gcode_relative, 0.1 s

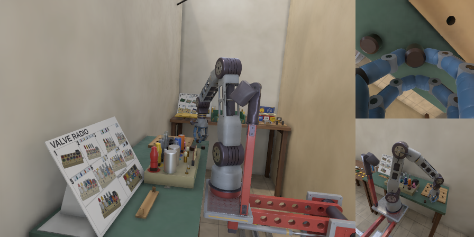R 479 -355 23, 0 0 -100, 70 -71 0, 17, tips 19 -16 145, 18 17 146, -18 5 140, -18 -4 140. Base. Camera 409 1128 426, 15 -97 -18, -99 -16 4

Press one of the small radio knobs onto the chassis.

G91 G1 X11.9 Y12.5 Z11.4 A0.0 B0.0 C0.0 S2.0
